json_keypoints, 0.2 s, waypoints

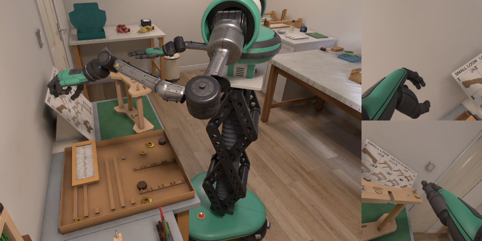R 476 -78 262, 47 9 -88, 86 18 47, 29, tips 56 104 74, 27 143 97, 5 153 102, -18 145 98, -39 121 88. L 526 455 347, 45 2 -89, -80 -44 -41, 36, tips 15 -24 124, 23 -74 125, 6 -75 125, -10 -40 66, -22 -39 59. Base. Camera -105 1084 750, 26 -80 -54, -95 -31 0
{"right": {"points": [420.2, -88.7, 367.6, 454.7, -82.4, 250.2, 497.2, -73.7, 273.5], "thumb": [55.6, 103.9, 74.3], "index": [27.1, 143.3, 97.3], "middle": [4.7, 153.0, 102.4], "ring": [-17.9, 144.5, 97.6], "little": [-39.3, 120.9, 87.9]}, "left": {"points": [471.6, 453.1, 453.6, 503.5, 443.1, 335.1, 548.0, 467.3, 358.1], "thumb": [15.5, -24.0, 123.7], "index": [23.2, -74.0, 125.3], "middle": [6.1, -75.1, 124.6], "ring": [-9.7, -40.1, 65.6], "little": [-21.6, -38.9, 58.9]}, "base": [0.0, 0.0, 0.000]}

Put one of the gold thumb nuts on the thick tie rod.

{"right": {"points": [420.4, -88.7, 367.4, 455.0, -82.5, 250.1, 497.5, -73.8, 273.4], "thumb": [56.0, 104.1, 74.4], "index": [27.1, 143.3, 97.2], "ring": [-17.7, 144.4, 97.5], "little": [-40.3, 122.8, 85.2]}, "left": {"points": [466.3, 506.9, 450.4, 491.0, 496.6, 330.4, 534.7, 521.4, 349.3], "thumb": [14.9, -22.3, 124.2], "index": [23.2, -71.7, 125.3], "middle": [6.1, -71.2, 125.5], "ring": [-9.7, -40.2, 66.6], "little": [-21.4, -39.0, 59.8]}}
